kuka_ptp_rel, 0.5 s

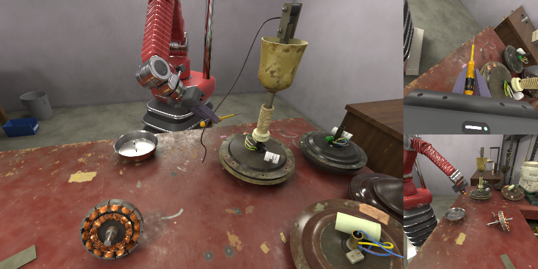R joints -30 44 84 45 77 12, 434 449 96, -55 47 -69, 20 87 44, 23. Camera 1030 728 479, -73 -39 -57, -50 87 4

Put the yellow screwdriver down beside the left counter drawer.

PTP_REL {A1 0.26, A2 -0.30, A3 3.86, A4 1.13, A5 -3.31, A6 17.61}
GRIP(0.0)
